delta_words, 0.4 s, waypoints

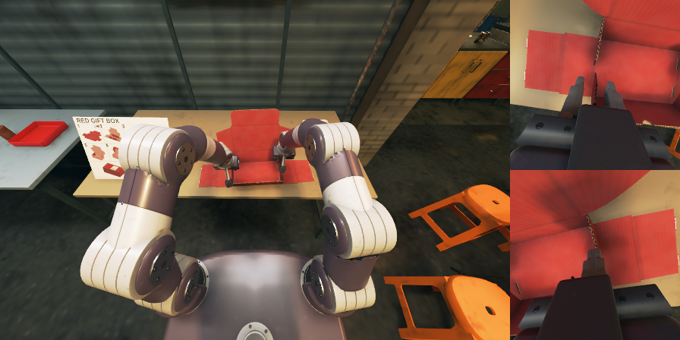R 122 623 560, -2 92 39, 100 1 3, 0. L -112 594 488, 0 88 48, 100 -1 1, 36. Base. Head 0 51. Camera 706, 0 78 62, 100 0 0

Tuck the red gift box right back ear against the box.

R right 1 down 1 tipnear 1 L right 2 down 19 away 9 tipaway 0 close 3 B500500500
